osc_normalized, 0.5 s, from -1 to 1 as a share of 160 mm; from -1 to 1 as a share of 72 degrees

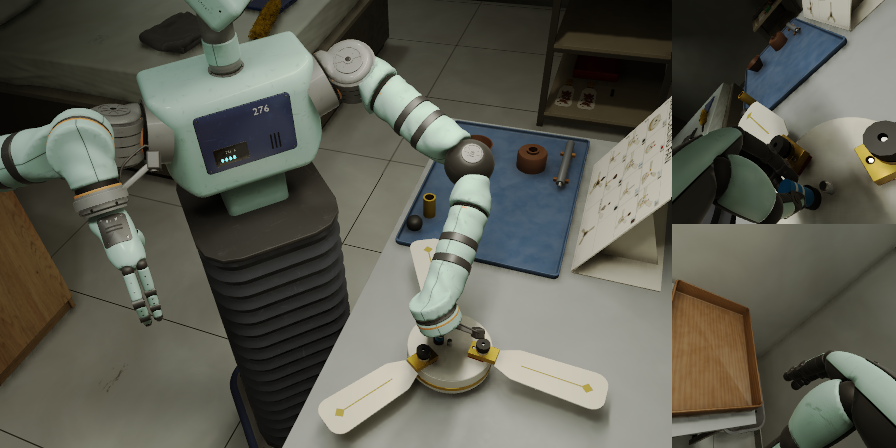R 471 -240 1336, 0 0 -100, 100 0 0, 81, tips 13 -10 103, 18 89 104, 3 90 105. L 411 237 905, -1 -2 -100, 86 -52 0, 8, tips 13 -30 104, 17 -50 105, 3 -50 104. Base. Camera 1104 -167 1938, -71 22 -67, 38 92 -10

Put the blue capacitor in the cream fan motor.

[-0.002, -0.002, 0.000, 0.000, 0.000, 0.000, -1.00, 0.000, 0.000, 0.000, 0.000, 0.000, 0.000, 0.000, 0.000, 0.000, 0.001, -0.002, -0.030, 0.000, 0.000, 0.000, 1.00, 0.000, 0.000, 0.000, 0.000, 0.000, 0.000, 0.000, 0.000, 0.000, 0.000, 0.000, 0.000]
